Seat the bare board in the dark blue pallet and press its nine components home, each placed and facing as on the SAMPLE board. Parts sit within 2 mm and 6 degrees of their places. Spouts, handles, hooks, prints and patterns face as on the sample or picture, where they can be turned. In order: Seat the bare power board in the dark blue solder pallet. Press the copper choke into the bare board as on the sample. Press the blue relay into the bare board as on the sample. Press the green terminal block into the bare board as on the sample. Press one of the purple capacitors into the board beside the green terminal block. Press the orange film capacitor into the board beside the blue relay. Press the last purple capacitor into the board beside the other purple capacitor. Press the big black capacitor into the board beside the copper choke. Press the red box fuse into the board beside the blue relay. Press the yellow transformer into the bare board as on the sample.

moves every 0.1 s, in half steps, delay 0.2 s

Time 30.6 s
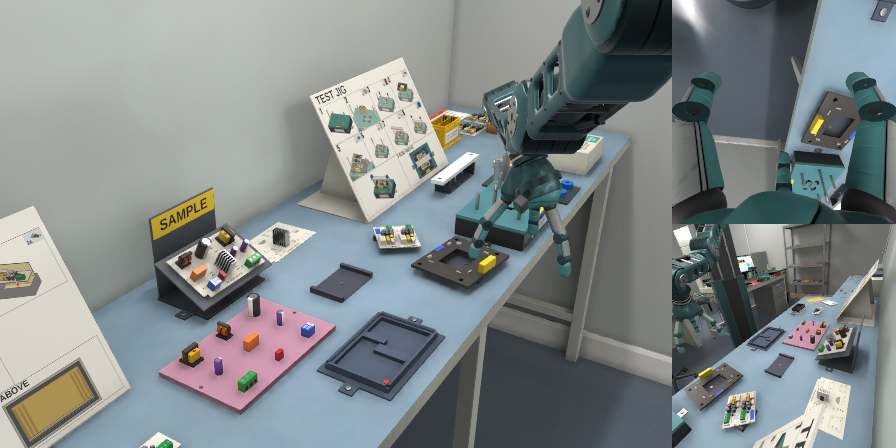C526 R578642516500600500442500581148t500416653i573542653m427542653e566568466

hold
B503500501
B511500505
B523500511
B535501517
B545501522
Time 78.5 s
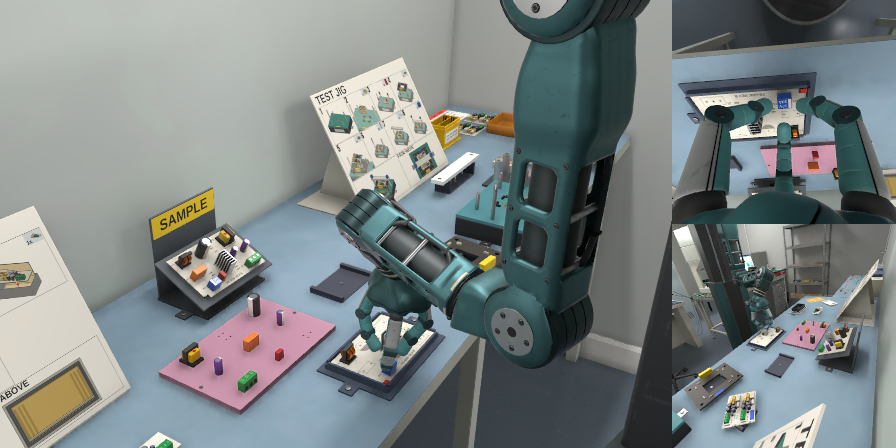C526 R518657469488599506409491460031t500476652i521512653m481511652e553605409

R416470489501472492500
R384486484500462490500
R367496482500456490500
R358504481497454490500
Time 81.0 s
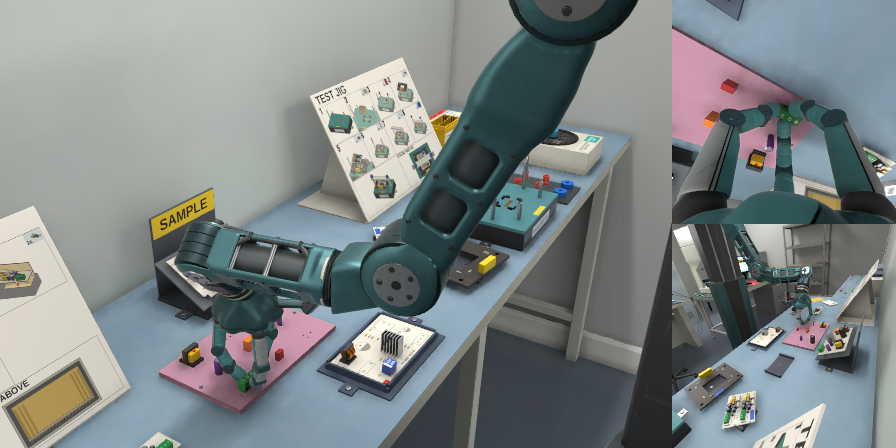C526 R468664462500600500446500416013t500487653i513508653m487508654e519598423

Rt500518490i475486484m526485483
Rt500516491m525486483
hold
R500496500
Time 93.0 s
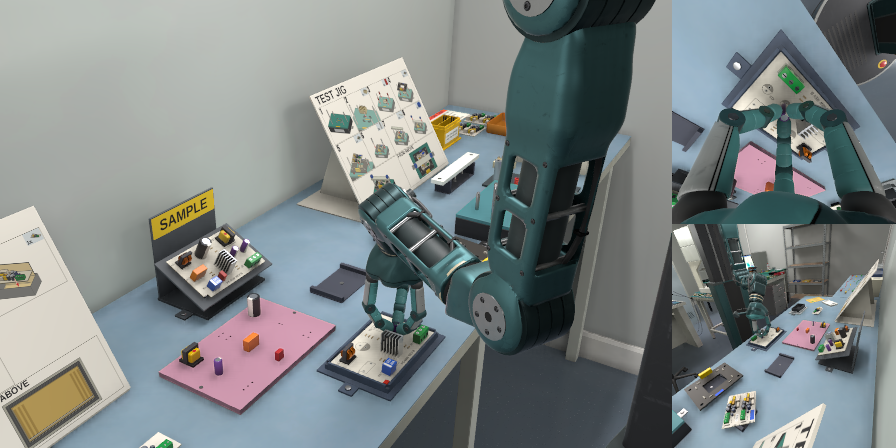C526 R523661489502600501470502405006t500489651i510506651m490506651e549604414

R502514496
R500510497
R500506500
R500504500
R500502500
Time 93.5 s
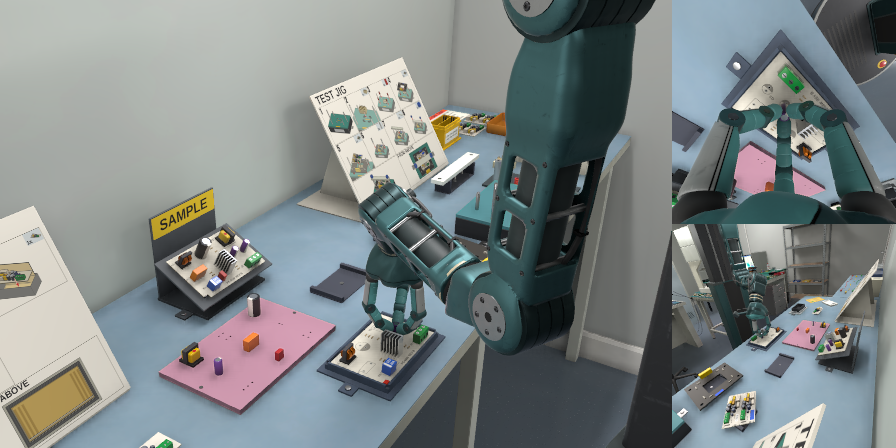C526 R523661489502600501470501405007t500489651i510506651m490506651e549605414

hold
hold
R502500499
R503500497498500501500
hold
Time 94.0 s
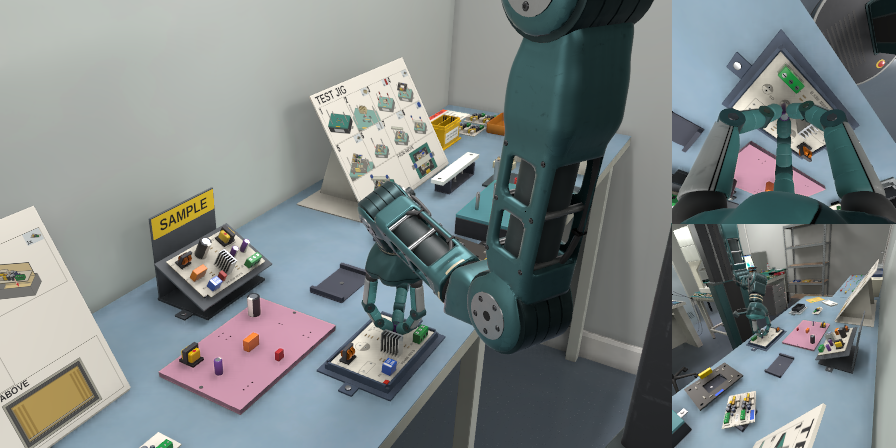C526 R523661489502600500470501405007t500489651i511506651m490506651e549605414

hold
R502504499
R502510499
R502516496
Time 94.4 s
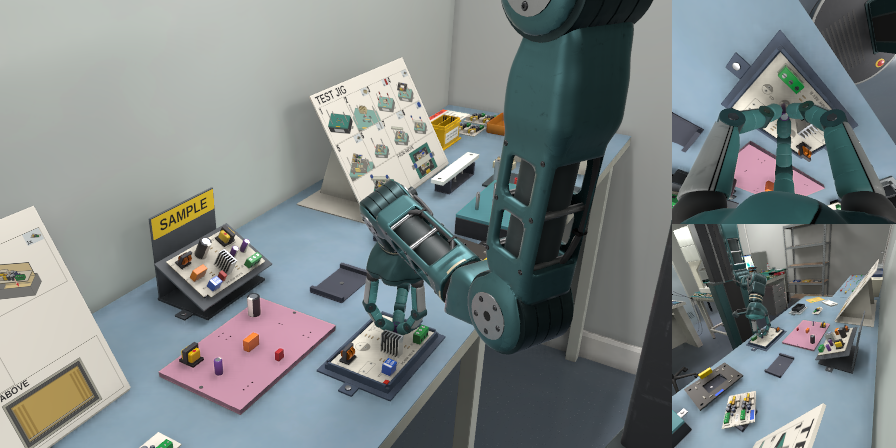C526 R523661489501600500470500405007t500488651i511506651m490506651e549604414

R502520496500498500500
R502520496
R502520496
hold
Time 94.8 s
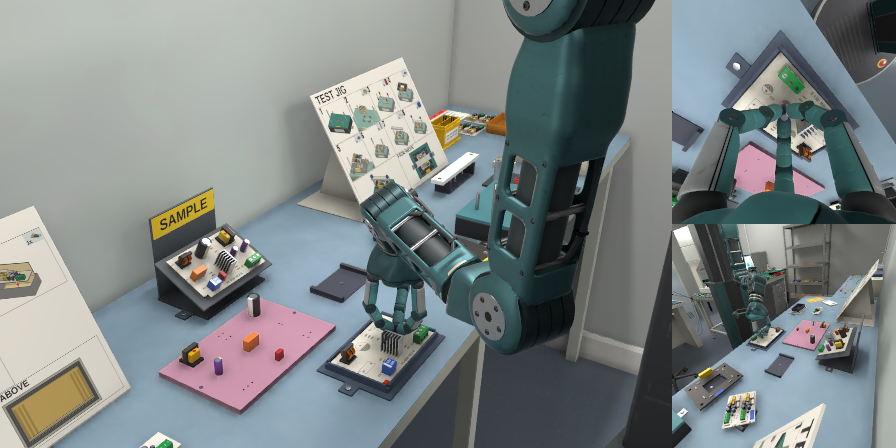C526 R523661489501600501471501404006t500489651i510506651m490506651e549604414

hold
R500516497
R500510497
R500508500
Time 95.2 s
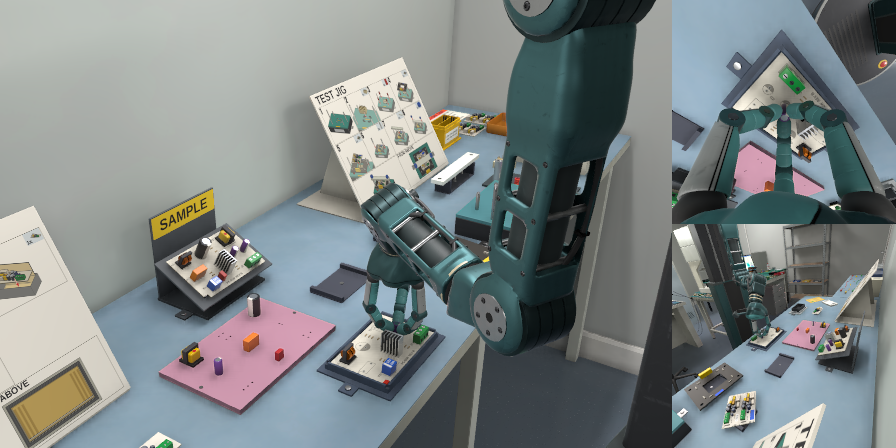C526 R523661489501600501471501404006t500489651i510506651m490506651e549604414

R500504500
R500502500
hold
R500502500
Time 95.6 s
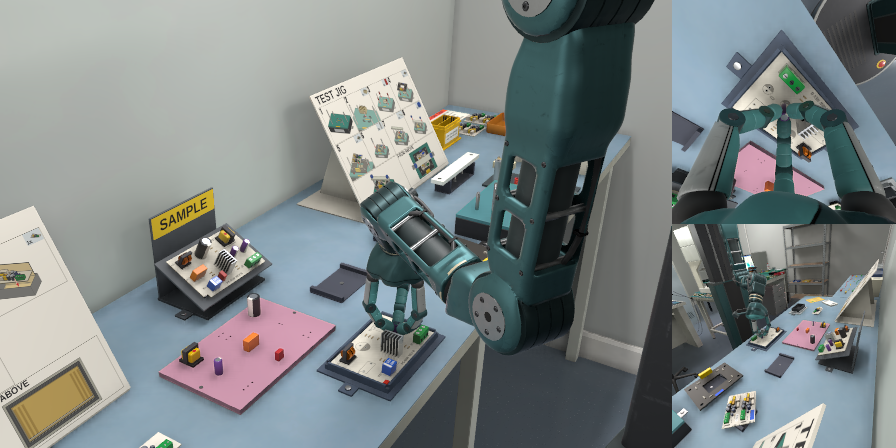C526 R523661489501600500471501404007t500489651i511506651m490506651e549605414

hold
hold
R500500500
R502500499500502500500
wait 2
R502504499
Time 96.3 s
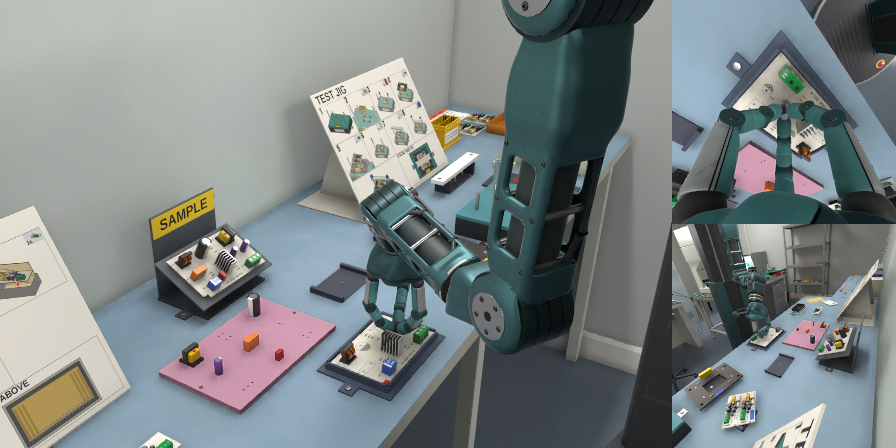C526 R524661489501600500470500405007t500489651i511506651m490506651e549605414

R500510497
R502516496
R502520496
R502520496
R502520496
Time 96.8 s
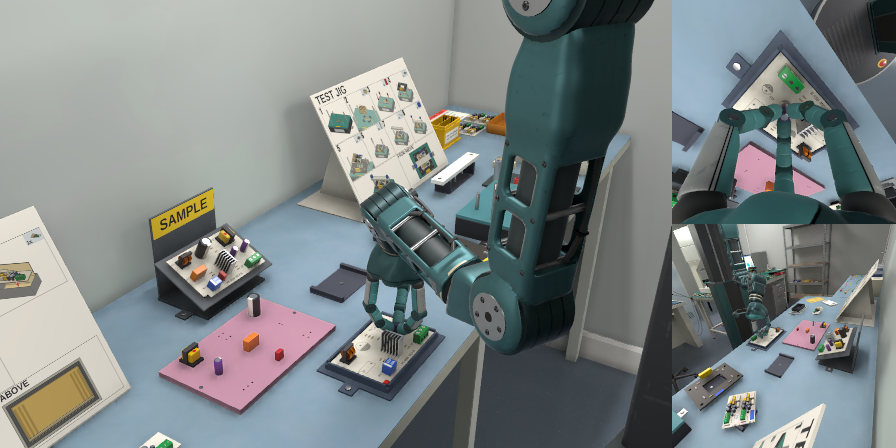C526 R523661489501600501470501405007t500489651i510506651m490506651e549604414

hold
hold
R502516496
R500510497
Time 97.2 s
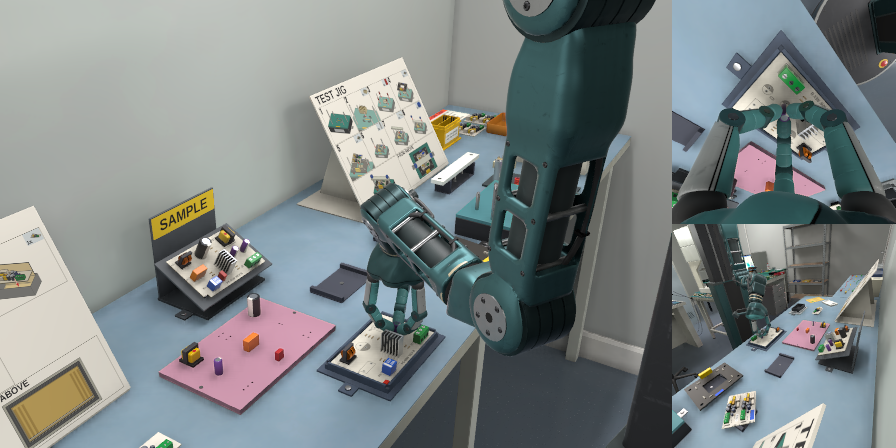C526 R523661489501600501470501405006t500489651i510506651m490506651e549604414

R500508500
R500504500
R500502500
hold
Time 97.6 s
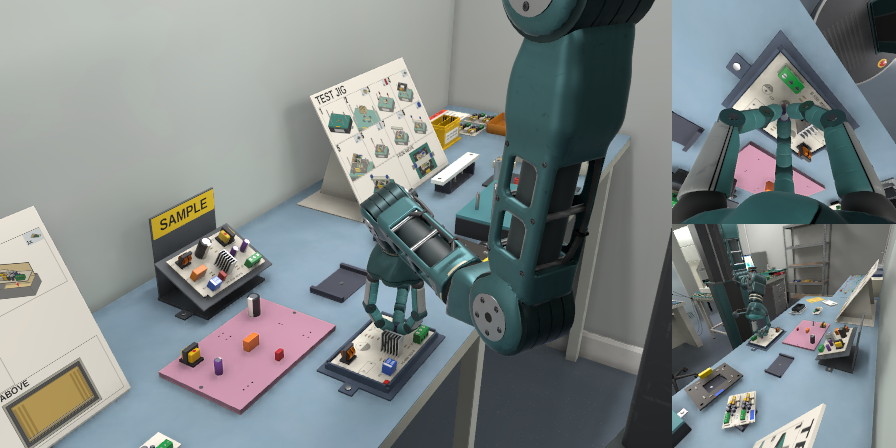C526 R523661489501600500470501405007t500489651i511506651m490506651e549605414

hold
R502500499501500502500
hold
hold
hold
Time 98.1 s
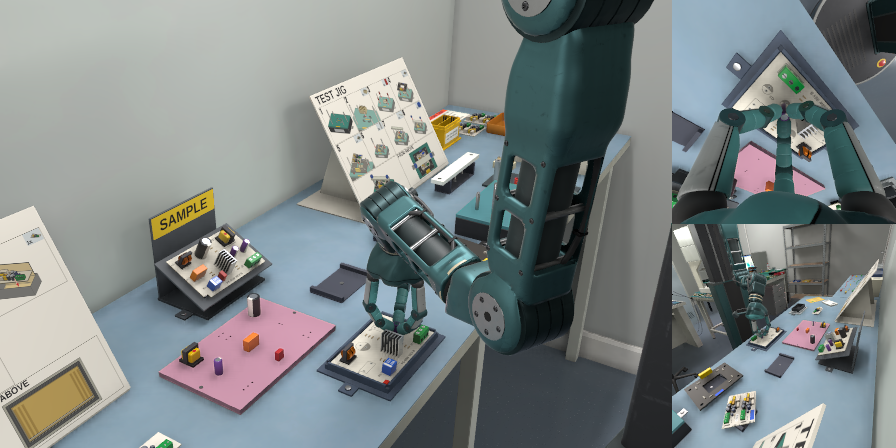C526 R524661489501600501470501405007t500489651i511506651m490506651e550605413

R502504499
R502510499
R500516497
R502520496
R502522496
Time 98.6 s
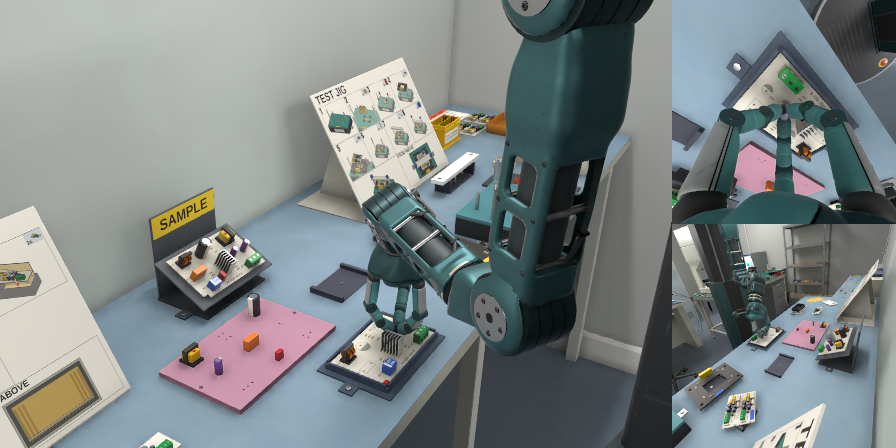C526 R524661489500600501470501405007t500489651i511506651m490506651e550604413

hold
hold
R500516497
R500510497
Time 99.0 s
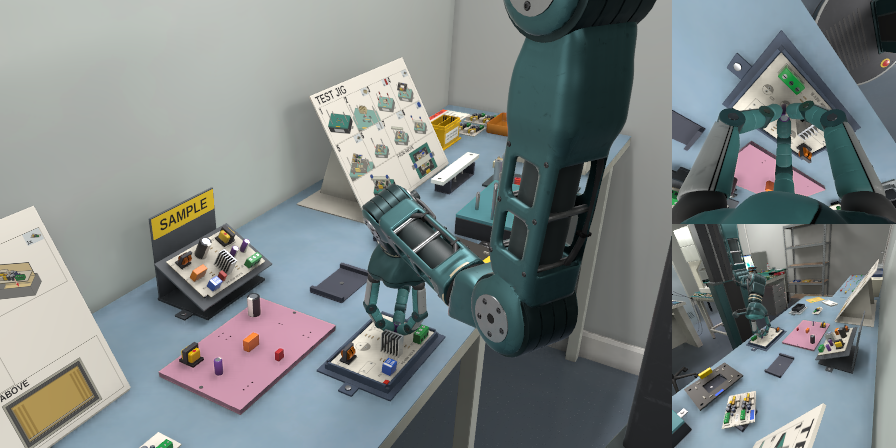C526 R524661489500600502470502405006t500489651i510506651m490506651e550604413

R500508500
R500504500
hold
R500502500
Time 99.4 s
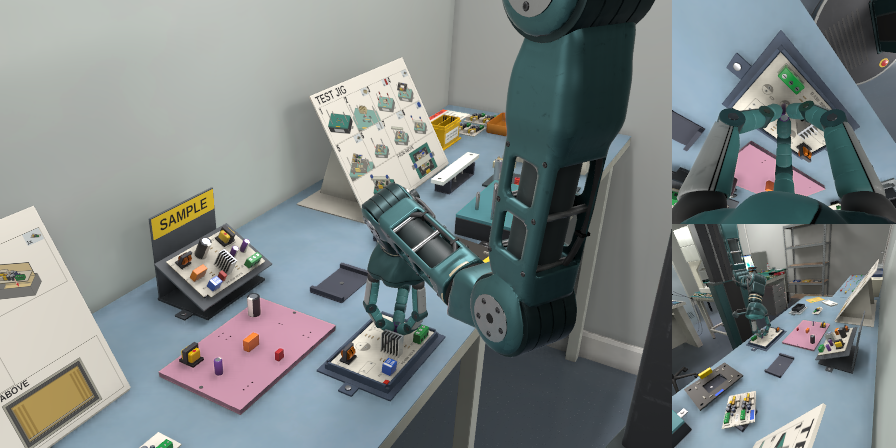C526 R524661489500600501470501405007t500489651i510506651m490506651e550605413

hold
hold
hold
R502500499498498501500
hold
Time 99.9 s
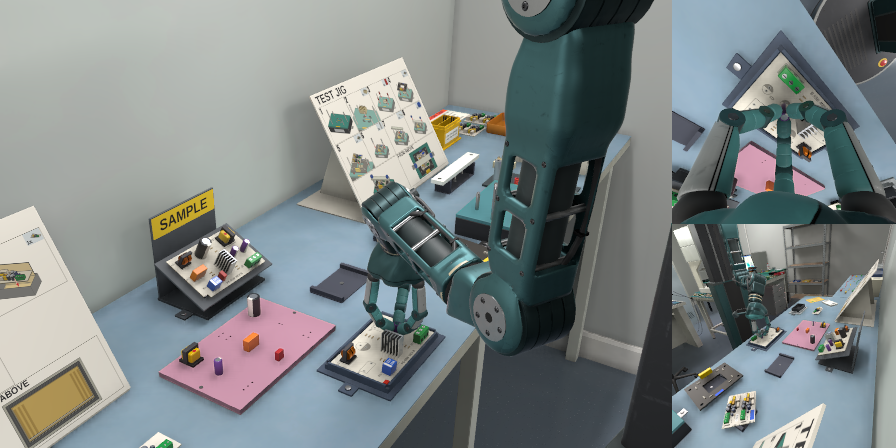C526 R524661489500600501470501405007t500489651i511506651m490506651e550605414

hold
R500506500
R500510500
R502514499
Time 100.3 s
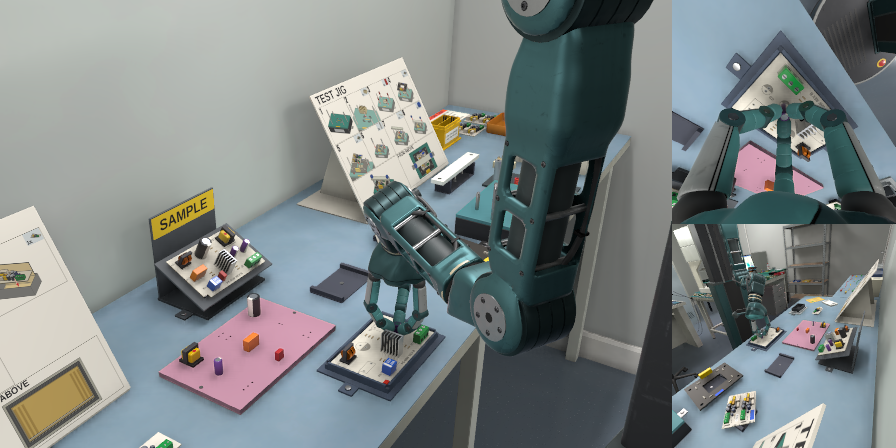C526 R524661489500600500471500404007t500489651i511506651m490506651e550605413

R500516497
R500514497
hold
hold
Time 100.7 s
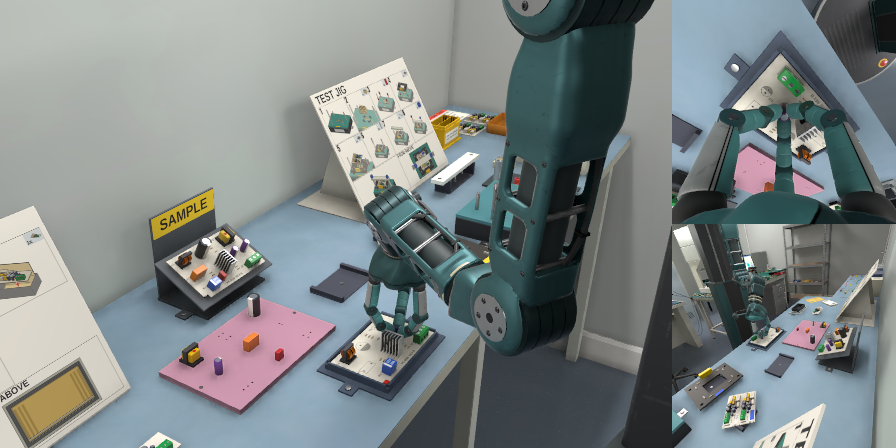C526 R524663489500600501471501404007t500489651i511506651m490506651e550604413

R502508499t500508496i488493493m512493493
R500506500t500499500i499500500m501500500
R500504500i501500500m499500500
R500502500t500498500i501501500m499501500
R500500500t500498500i501501500m499501500
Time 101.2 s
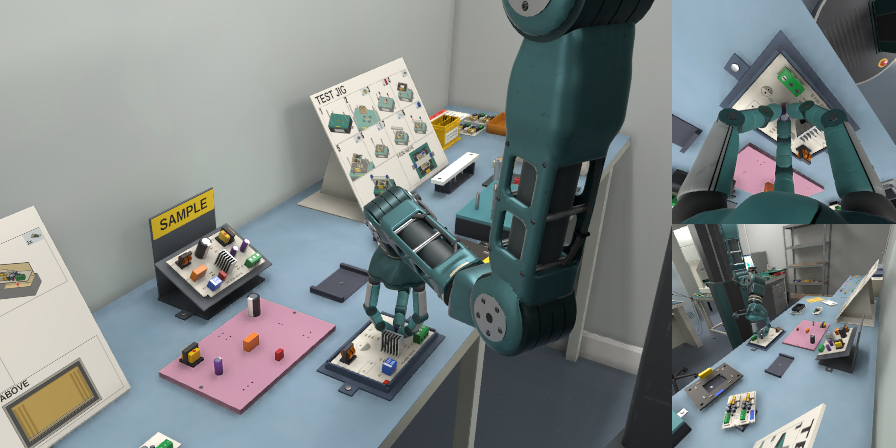C526 R524662489500600500471500404010t500487651i512507652m489506652e550605413

Rt500498500i502501500m498501500
R500496500t500493501i507504500m493504500
R500490500
R500474500
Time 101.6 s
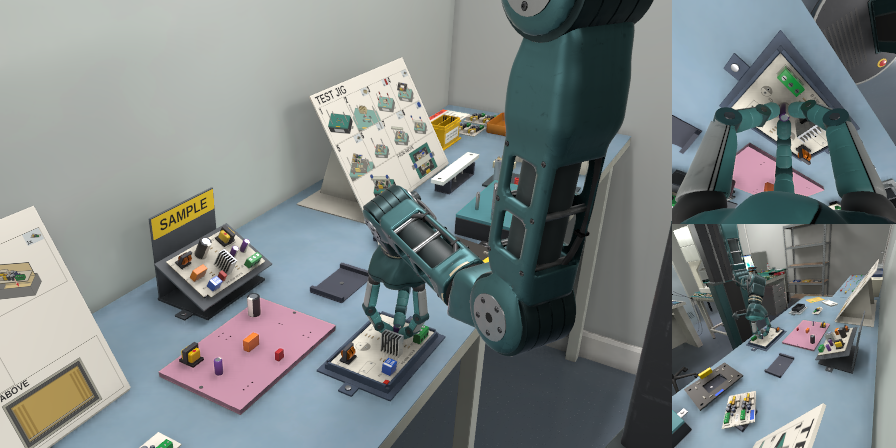C526 R524662489500600500471500404016t500484651i514508652m486508652e550605413

R497460500t500497501i502501501m497502501
R489452499500496500500
R472454497500490500500
R434466495500476500500
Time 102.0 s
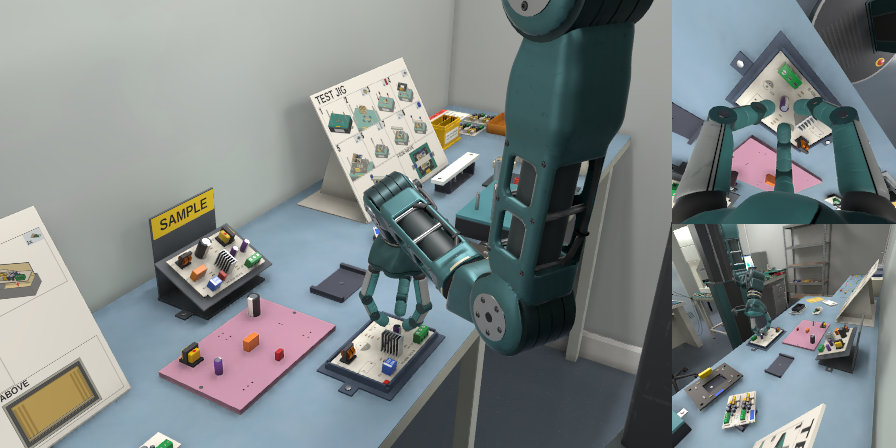C526 R523655488500600500472500404028t500478653i519511652m481511652e549605414

R397480491500462500500
R369490488500450500500
R354498485500444500500
R351502485498442501500
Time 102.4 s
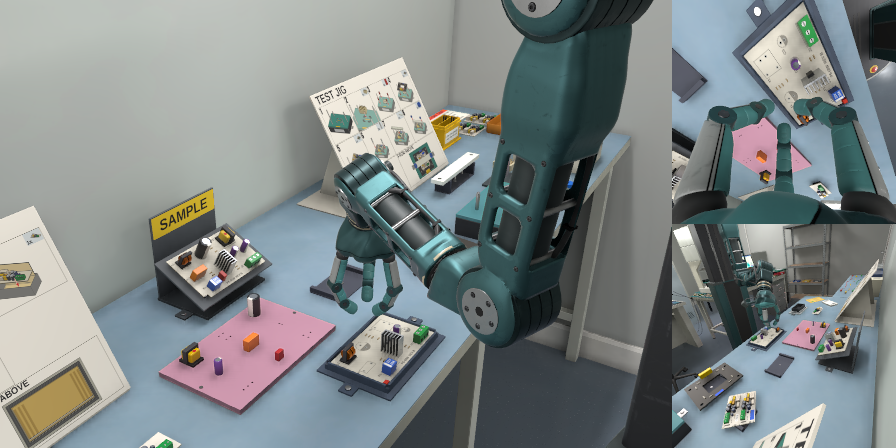C526 R504650487500600501497501400028t500478653i519511653m481511653e544604419

R354506485498444501500
R371518487498452501500
R393532489500460503500
R435540493500474503500
